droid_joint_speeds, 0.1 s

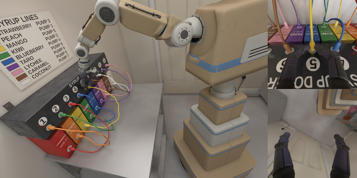R joints -14 138 25 135 -55 32 73, 271 -347 284, 0 0 -100, 0 100 0, 126, tips 0 -74 146, 0 74 147. L joints -12 128 -45 79 -26 28 69, 239 774 241, 14 30 -94, -88 47 2, 7, tips 0 12 145, 0 -12 146. Torso joints 537. Base. Camera -477 569 609, 82 -8 -57, -25 -94 -22

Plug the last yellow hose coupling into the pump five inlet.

[0.00, 0.00, 0.00, 0.00, 0.00, 0.00, 0.00, 0.00, 0.000, 0.000, 0.000, 0.000, 0.000, 0.000, -0.13, -0.05, 0.08, -0.19, 0.01, 0.10, -0.03, 1.00, 0.000, 0.000, 0.000, 0.000, 0.000, 0.000, 0.000, 0.000, 0.000, 0.00]
